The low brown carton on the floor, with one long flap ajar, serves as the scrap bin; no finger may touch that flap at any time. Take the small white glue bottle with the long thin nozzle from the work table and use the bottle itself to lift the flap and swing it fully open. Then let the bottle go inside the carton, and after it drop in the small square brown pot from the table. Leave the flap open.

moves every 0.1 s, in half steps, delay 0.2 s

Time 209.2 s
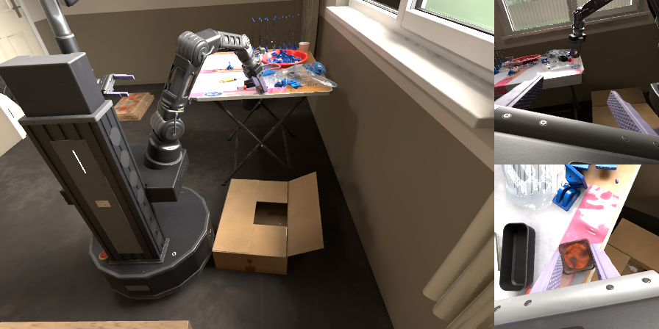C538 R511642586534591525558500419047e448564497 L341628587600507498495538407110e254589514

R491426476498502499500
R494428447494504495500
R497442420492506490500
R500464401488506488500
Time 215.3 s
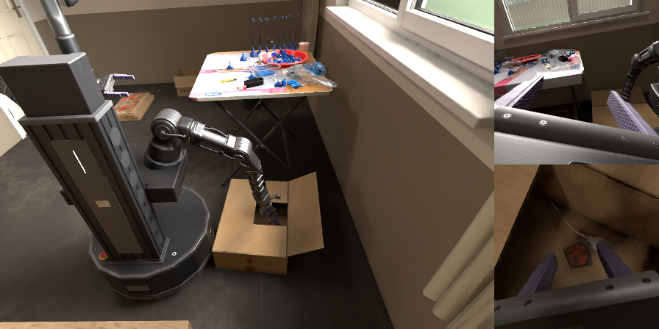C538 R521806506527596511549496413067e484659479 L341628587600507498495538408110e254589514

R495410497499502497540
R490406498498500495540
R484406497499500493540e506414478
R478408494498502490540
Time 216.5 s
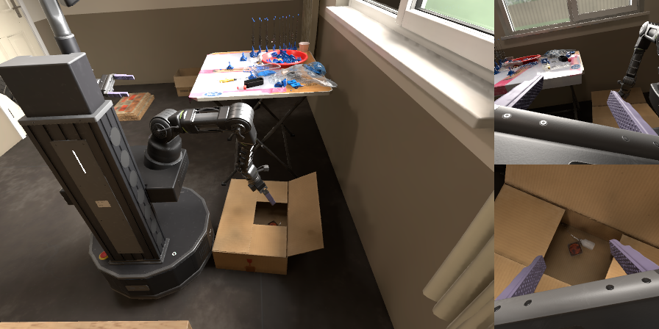C538 R512758504541591508545487412110e486618467 L341627587600507498495538408110e254589514

hold
hold
hold
hold
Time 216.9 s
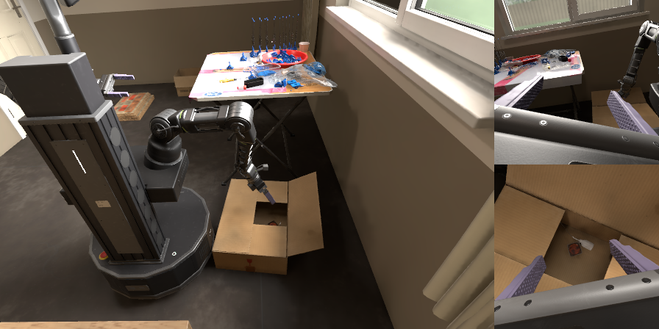C538 R512758504542591507545486412110e486618467 L341627587600507498495538408110e254589514

hold
hold
hold
hold
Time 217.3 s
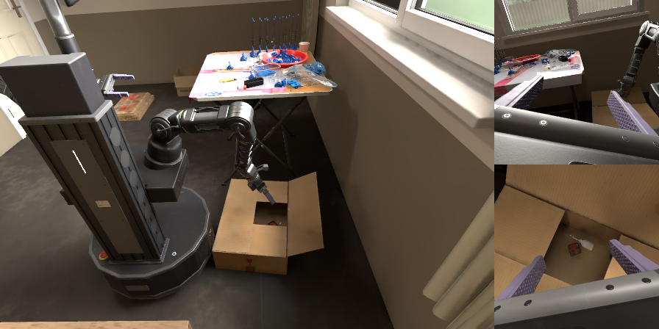C538 R512758504542591507545486412110e486618467 L341628587600507498495538408110e254589514

hold
hold
hold
hold
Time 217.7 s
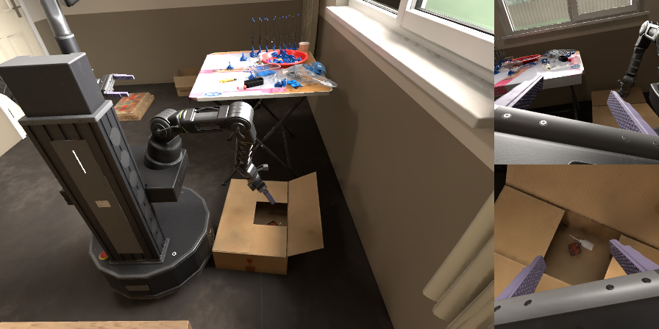C538 R512758504542591507545486412110e486618467 L341627587600507498495538408110e254589514

done
